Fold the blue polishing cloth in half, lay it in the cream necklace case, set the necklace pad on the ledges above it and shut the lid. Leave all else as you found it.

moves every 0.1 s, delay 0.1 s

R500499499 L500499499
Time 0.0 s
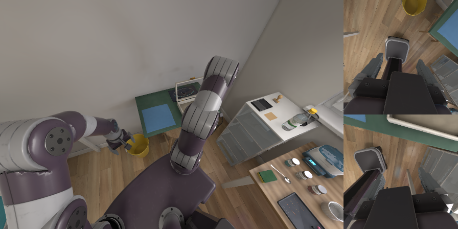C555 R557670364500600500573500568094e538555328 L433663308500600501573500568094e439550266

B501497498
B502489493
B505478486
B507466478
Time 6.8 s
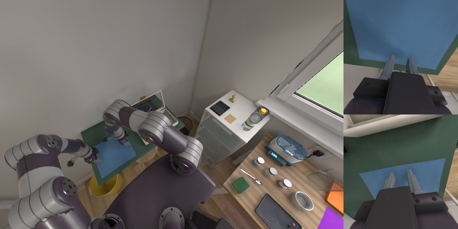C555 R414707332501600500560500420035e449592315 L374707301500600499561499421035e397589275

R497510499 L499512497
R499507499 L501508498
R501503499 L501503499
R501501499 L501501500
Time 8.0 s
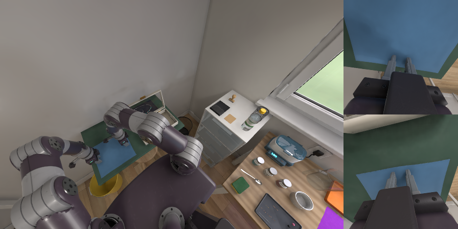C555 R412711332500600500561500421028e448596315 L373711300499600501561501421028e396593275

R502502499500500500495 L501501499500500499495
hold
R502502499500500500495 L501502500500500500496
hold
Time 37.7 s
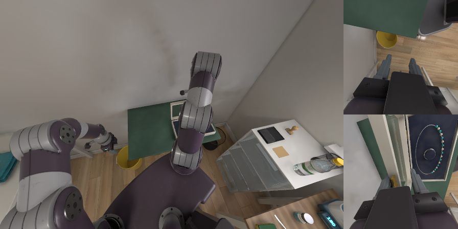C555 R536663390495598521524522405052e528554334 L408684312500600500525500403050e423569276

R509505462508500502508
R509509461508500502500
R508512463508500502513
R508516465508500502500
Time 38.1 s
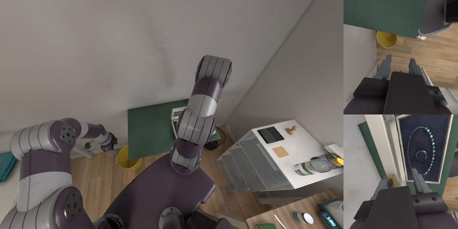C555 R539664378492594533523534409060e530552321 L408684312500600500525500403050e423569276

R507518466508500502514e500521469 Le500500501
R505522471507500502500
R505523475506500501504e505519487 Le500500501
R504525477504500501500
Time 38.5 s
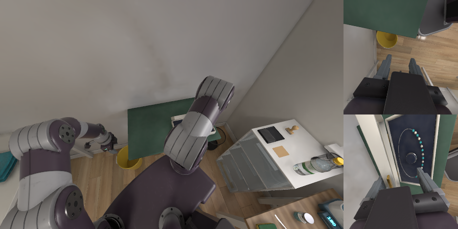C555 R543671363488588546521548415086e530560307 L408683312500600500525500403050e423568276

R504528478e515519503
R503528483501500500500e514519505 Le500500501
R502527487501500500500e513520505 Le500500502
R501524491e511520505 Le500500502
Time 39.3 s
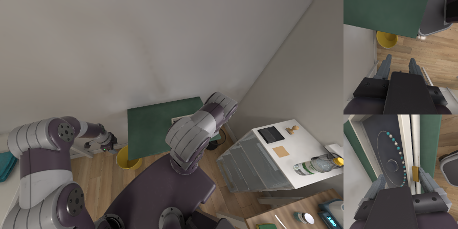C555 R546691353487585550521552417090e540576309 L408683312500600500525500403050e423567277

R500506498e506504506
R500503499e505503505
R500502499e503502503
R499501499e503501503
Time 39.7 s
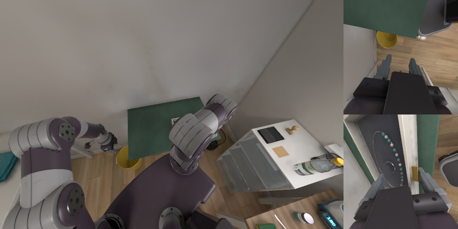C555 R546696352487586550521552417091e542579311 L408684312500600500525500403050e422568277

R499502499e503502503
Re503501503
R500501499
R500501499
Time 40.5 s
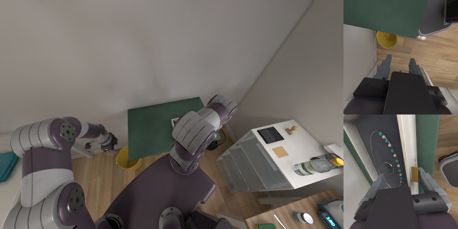C555 R546699352488586550521552417090e543582313 L408684312500600500525500403050e422568278

R500501499
R500502499
R500501499
hold
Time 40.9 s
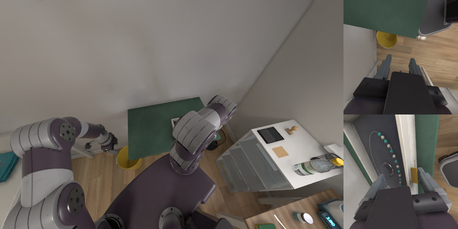C555 R546700352488586550521552417090e544583313 L408684312500600500525500403050e422568278

hold
R501490492
R502480486e504480493 Le500500499
R503469486497500499500
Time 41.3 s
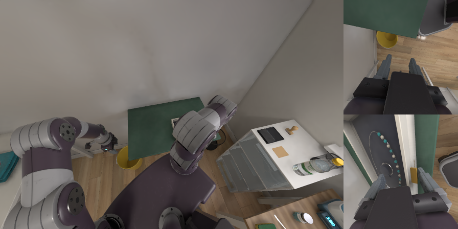C555 R546700352488586550521552417090e543581312 L408684312500600500525500403050e422568277

R502461490493500499503
R501454495490500498500
R501452497489500498500
R501459498490500498500
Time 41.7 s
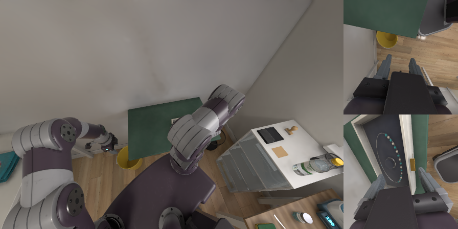C555 R547684347490590543521544413093e541565310 L408685312500600500525500403050e422569278

R501471499493500499500
R500484500496499499500
hold
hold
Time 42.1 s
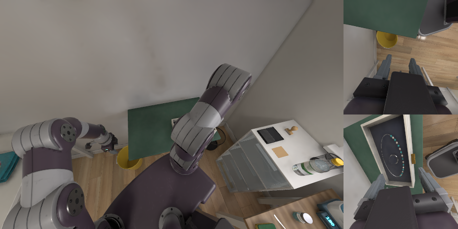C555 R547672347492594534522535409093e537551311 L408685312500600500525500403050e422569277

hold
hold
hold
R500499498
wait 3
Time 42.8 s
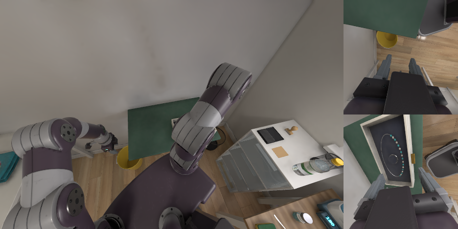C555 R547671347492594533523534409093e538551311 L408685312500600500525500403050e422569277

hold
hold
hold
hold
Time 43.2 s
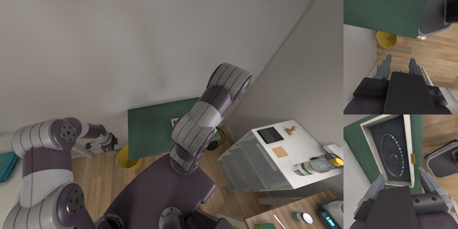C555 R547671347492594533523534409093e538551311 L408685312500600500525500403050e422569277

hold
hold
hold
hold
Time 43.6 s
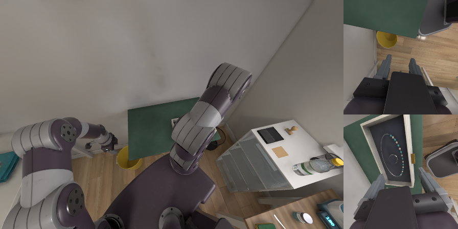C555 R547671347492594533523534409093e538551311 L408685312500600500525500403050e422569277

done
